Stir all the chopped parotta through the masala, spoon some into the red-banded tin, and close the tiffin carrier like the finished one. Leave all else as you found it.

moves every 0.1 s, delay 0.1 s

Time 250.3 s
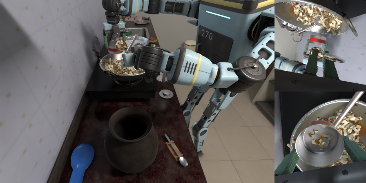C539 R467585461500600500592500539093e522540515 L490575404463538585408500460013e585567354

hold
hold
hold
hold
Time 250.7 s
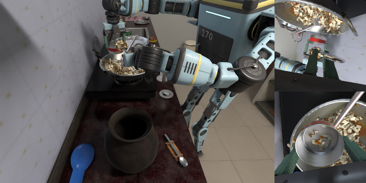C539 R467585462500600500592500539093e522540515 L490575403463538585408500460013e585567354

hold
hold
hold
hold
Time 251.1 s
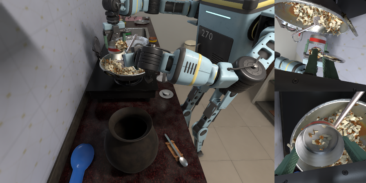C539 R467585462500600500592500539093e522540515 L490575403463538585408500460013e585567354

hold
hold
hold
hold
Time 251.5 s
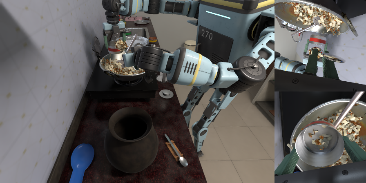C539 R467585462500600500592500539093e522540515 L490575403463538585408500460013e585567354

hold
hold
hold
hold
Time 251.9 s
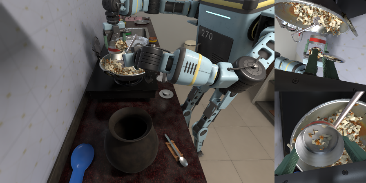C539 R467585462500600500592500539093e522540515 L490575403463538585408500460013e585567354

hold
hold
hold
hold
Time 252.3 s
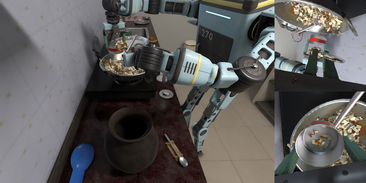C539 R467585461500600500592500539093e522540515 L490575403463538585408500460013e585567354

hold
hold
hold
hold
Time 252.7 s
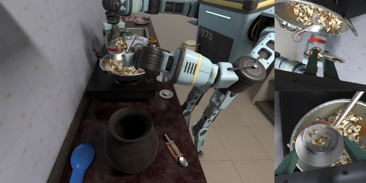C539 R467585461500600500592500539093e522540515 L490575403463538585408500460013e585567354

hold
hold
hold
hold
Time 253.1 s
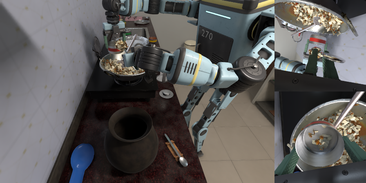C539 R467585461500600500592500539093e522540515 L490575403463538585408500460013e585567354

hold
hold
L499499504503500501500
L497499508505500501500
